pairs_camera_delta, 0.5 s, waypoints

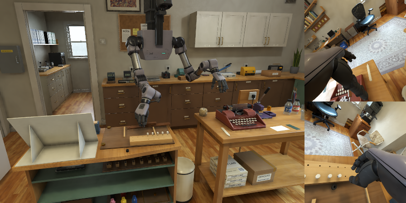R -55 151 1210, 0 95 30, -40 28 -87, 18, tips 15 30 125, 22 64 126, 5 63 125, -11 40 66, -27 38 60. L 521 -97 1472, 1 95 30, -35 -28 90, 96, tips 15 12 123, 26 -105 124, 5 -106 125, -16 -106 122, -40 -102 103. Base. Camera 1478, -1 -95 -30

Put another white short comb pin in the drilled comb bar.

R: position x=+25 y=+34 z=+4 rotation rx=+0.0 ry=-2.9 rz=-1.5 grip=+1 thumb thumb_x=+0 thumb_y=+0 thumb_z=+0 index index_x=+0 index_y=+0 index_z=+0 middle middle_x=+0 middle_y=+0 middle_z=+0 ring ring_x=+0 ring_y=+1 ring_z=-1 little little_x=+0 little_y=+0 little_z=+0 | L: position x=+0 y=+0 z=+0 rotation rx=+0.0 ry=+0.0 rz=+0.1 | base forward=+0 left=+0 turn_left=+0.0
